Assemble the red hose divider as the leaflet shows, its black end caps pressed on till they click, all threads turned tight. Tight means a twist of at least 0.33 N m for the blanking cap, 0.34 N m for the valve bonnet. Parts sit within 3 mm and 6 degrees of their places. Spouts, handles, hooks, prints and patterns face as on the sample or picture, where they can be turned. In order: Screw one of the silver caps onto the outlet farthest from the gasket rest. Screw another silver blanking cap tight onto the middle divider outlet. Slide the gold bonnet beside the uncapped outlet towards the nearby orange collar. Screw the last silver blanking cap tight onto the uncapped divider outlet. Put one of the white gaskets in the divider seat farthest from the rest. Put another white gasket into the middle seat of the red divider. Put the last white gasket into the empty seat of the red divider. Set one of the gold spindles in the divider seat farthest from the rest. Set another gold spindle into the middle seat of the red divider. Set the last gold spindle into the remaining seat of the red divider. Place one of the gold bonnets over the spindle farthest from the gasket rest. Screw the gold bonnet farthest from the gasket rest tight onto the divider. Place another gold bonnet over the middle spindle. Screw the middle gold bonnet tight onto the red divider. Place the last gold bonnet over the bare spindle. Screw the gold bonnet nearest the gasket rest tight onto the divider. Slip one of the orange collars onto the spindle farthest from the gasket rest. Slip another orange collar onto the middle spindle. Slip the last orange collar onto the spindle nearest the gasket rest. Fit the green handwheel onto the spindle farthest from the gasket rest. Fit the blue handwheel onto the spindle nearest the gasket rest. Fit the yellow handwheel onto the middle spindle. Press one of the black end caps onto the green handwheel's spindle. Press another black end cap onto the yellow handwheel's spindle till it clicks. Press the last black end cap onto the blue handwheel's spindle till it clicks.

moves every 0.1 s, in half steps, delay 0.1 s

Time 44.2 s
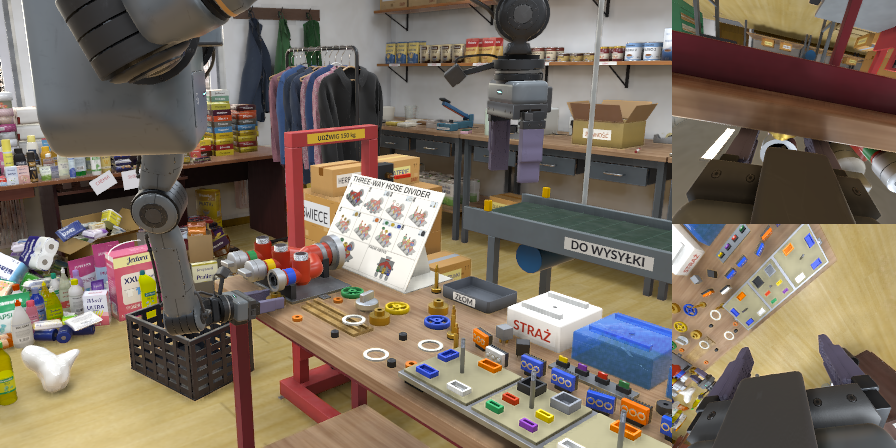C515 R561543472500600500513500401094e524457410 L458649625580508559441501581062e408570557

hold
L500502500500500500460
L500500500500500500460
L502500499500500500460
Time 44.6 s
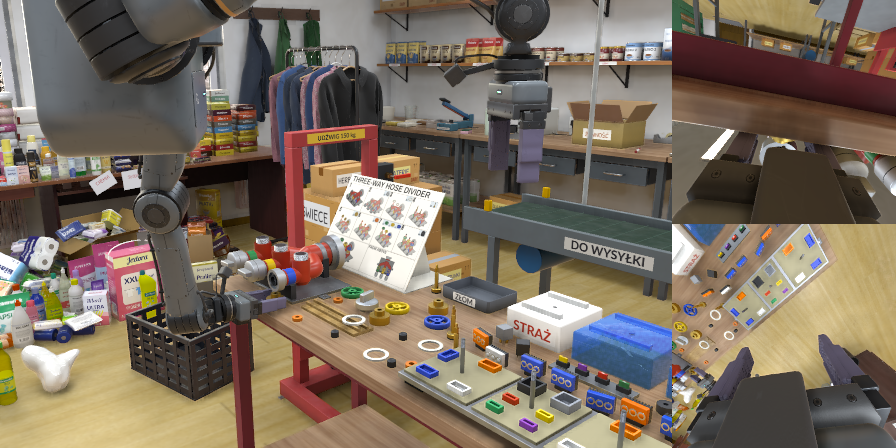C515 R561543472500600500513500401094e524457410 L458649626580508559441501581062e409570557

hold
L500500500
L500500500500500500460
L500500500500500500490
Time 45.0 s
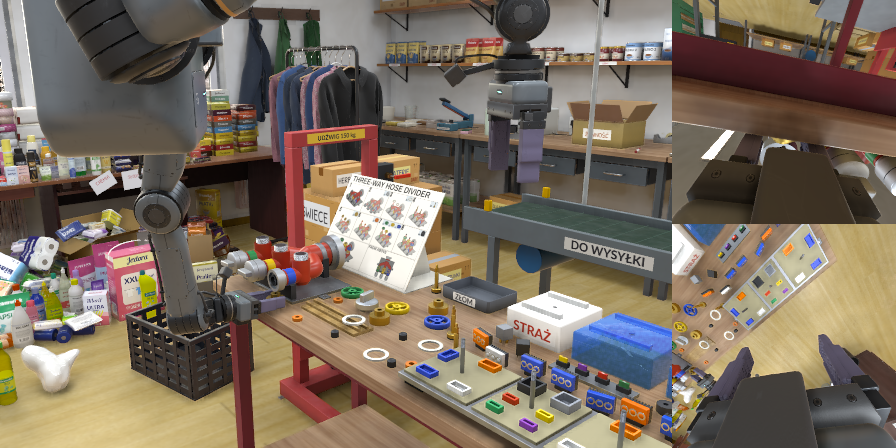C515 R561543472500600500513500401094e524457410 L459649626580508559441501581050e409570557

L500500500500500500490
L500500500500500500490
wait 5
L505498491
L511496481
L515498471
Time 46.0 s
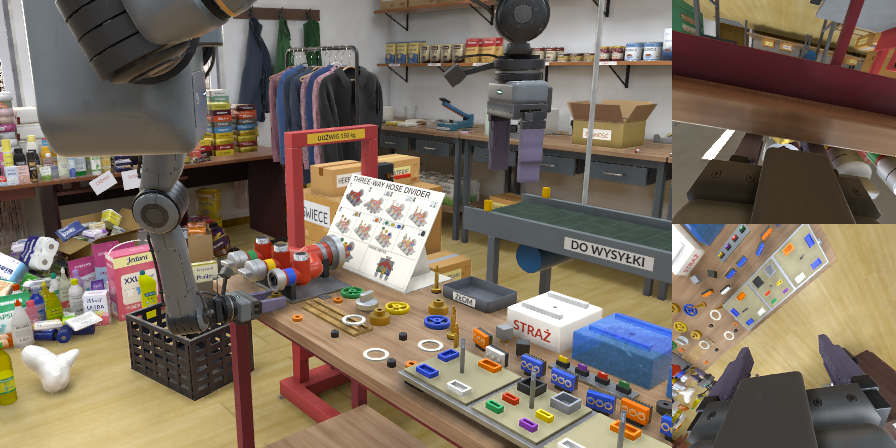C515 R561543472500600500513500401094e524457410 L459649625580508559441501581050e409570557

L517498463
L519498457
L520500459
L517500467500500500500
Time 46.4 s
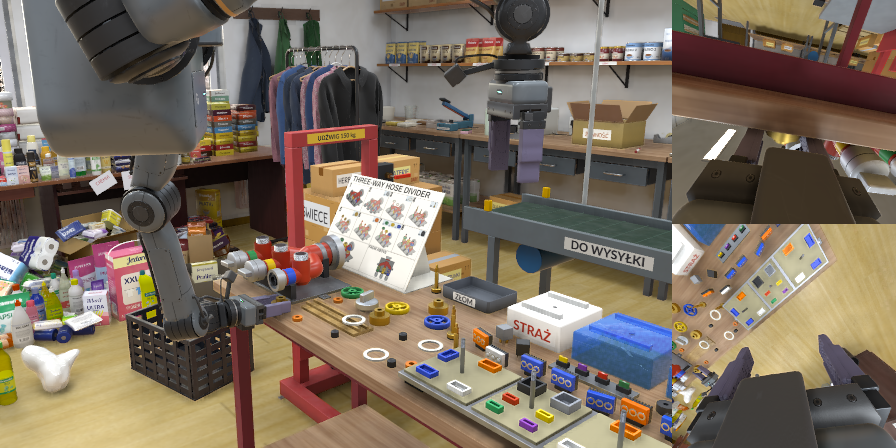C515 R561543472500600500513500401094e524457410 L463649616580508559441501581050e404569555

L513500476
hold
hold
L501500502
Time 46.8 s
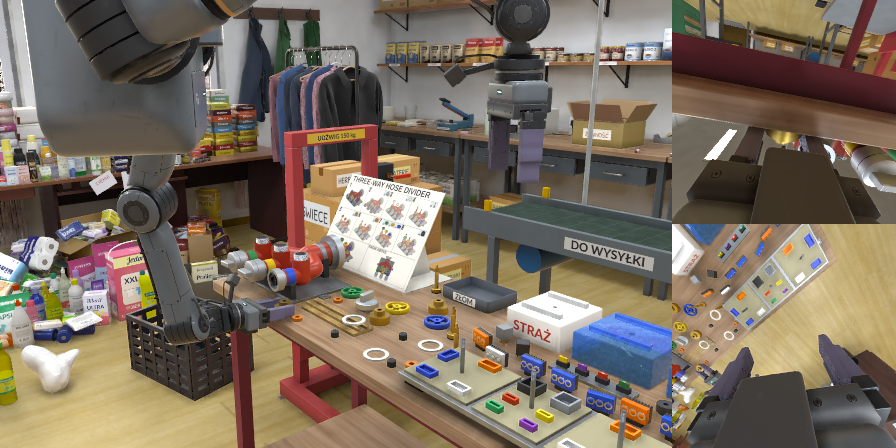C515 R561543472500600500513500401094e524457410 L465649612580508559441501580050e403569554

hold
hold
L500498500500500500511
hold
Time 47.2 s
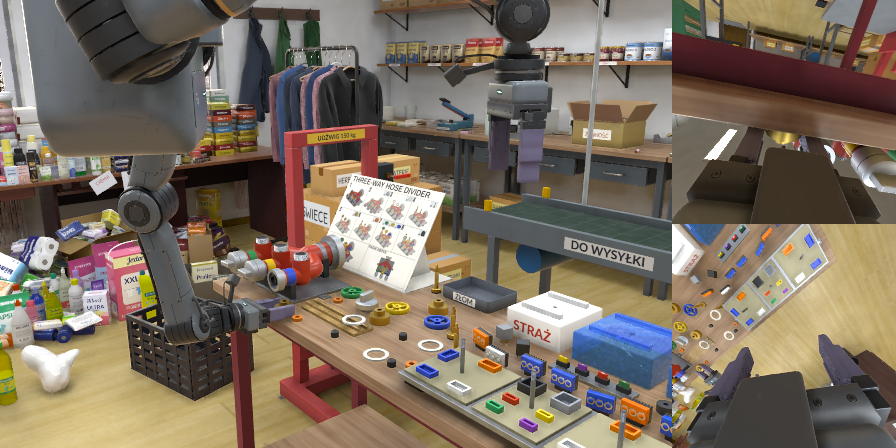C515 R561543472500600500513500401094e524457410 L465649612580508559441501580050e403569554

hold
hold
hold
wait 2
L496500495
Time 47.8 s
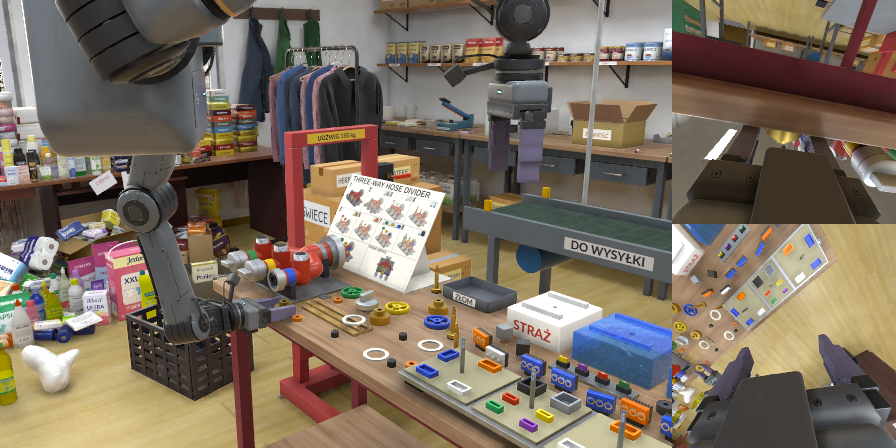C515 R561543472500600500513500401094e524457410 L465649612580508559441500580061e403569554

L488498490
L476496483
L470496479
L475496481
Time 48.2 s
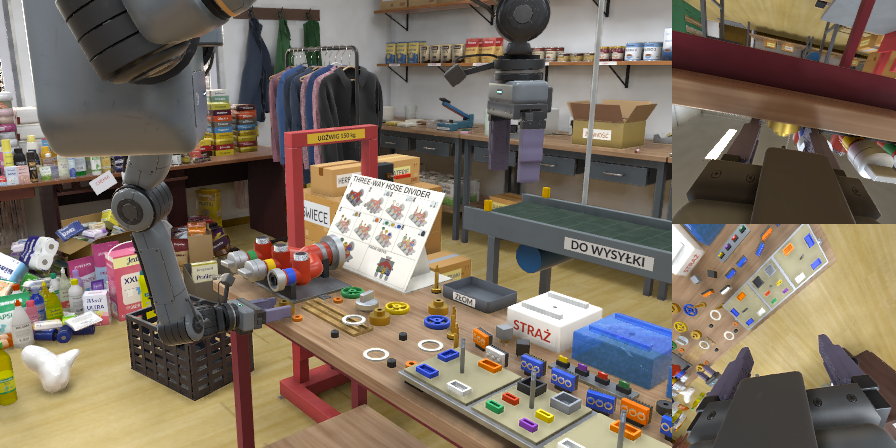C515 R561543472500600500513500401094e524457410 L462648609580508559441500580061e400569553

L482496486
L482498486
L477498480
L467490465493498499500
